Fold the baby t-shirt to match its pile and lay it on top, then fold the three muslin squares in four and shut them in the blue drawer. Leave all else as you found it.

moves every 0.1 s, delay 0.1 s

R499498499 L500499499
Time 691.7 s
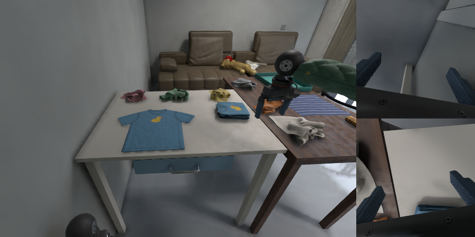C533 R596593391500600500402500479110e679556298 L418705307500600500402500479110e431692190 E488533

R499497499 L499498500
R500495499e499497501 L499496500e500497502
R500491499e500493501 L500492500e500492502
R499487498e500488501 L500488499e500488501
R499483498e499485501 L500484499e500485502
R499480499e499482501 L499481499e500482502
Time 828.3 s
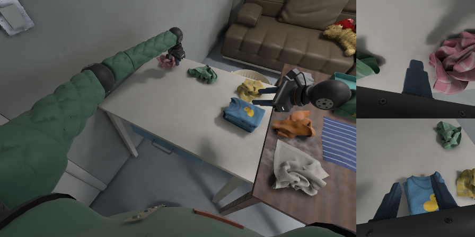C554 R578618360445561557556477579049e692566236 L498662479505598521430488570000e420598364 E506553

L503491492502500500500
L502493494
L501495495501500500500
L500496497
hold
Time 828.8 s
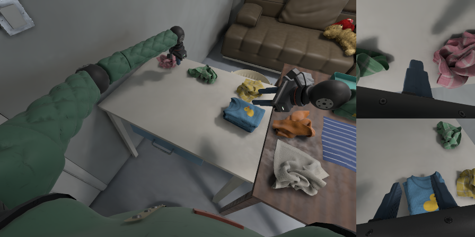C554 R578618360445561557556477579049e692566236 L499658475505597524430487570000e416598363 E506553

hold
hold
L498499500500499500500
L497499501500499499510
L495498503500499499509
L493498504499498499515
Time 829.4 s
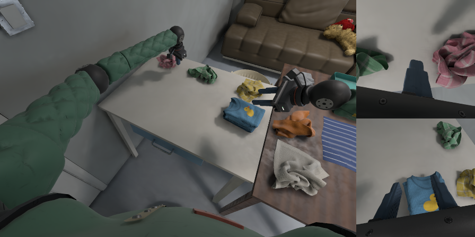C554 R578618360445561557556477579049e692566236 L499658476506597524429487569000e416598363 E506553

L491498505499497500500
L490499506499497500515
L490499507499497499500
L489499508499497499507
L489498508499497499500
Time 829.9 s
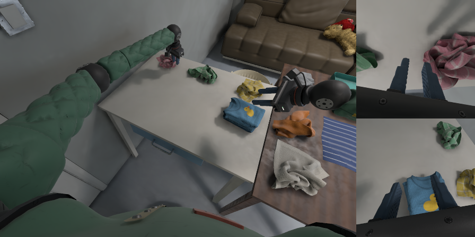C554 R578618360445561557556477579049e692566236 L494658479506597522425489566030e417598364 E506553

L489498508499497499506
L491499507499497499500
L492499506
L494499504500499500500
L495499503500499500500
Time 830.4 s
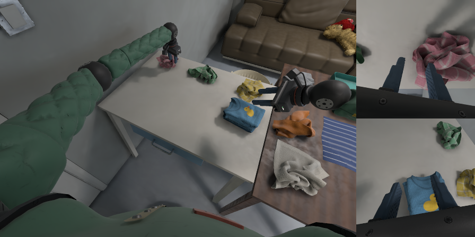C554 R578618360445561557556477579049e692566236 L490658484506598521423491563036e419596364 E506553

L498501502
L499502502500500500503
L499505501
L499508501
L499511501
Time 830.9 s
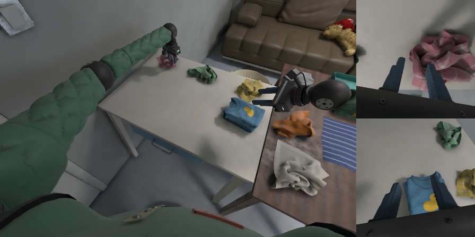C554 R578618360445561557556477579049e692566236 L489661486505598521422491562036e422597365 E506553

L499511501500499500503
L499510500
L499510500
L499510500
L499508500
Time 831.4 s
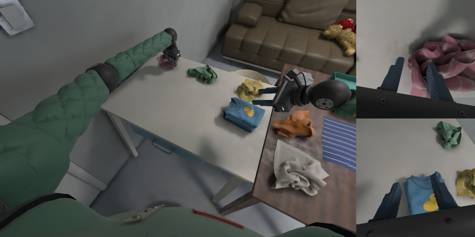C554 R578618360445561557556477579049e692566236 L489667487505598520422491562039e425598364 E506553

L499505500
L499503499
L499501499
hold
hold
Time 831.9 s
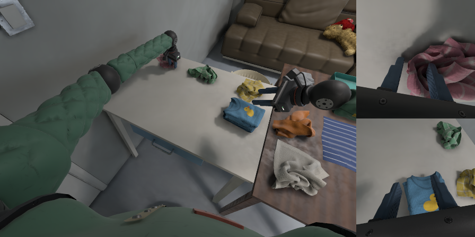C554 R578618360445561557556477579049e692566236 L489670487505598521422491562039e427599364 E506553

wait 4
L498498498
hold
L499498498
hold
hold
L499498499500500500489
hold
hold
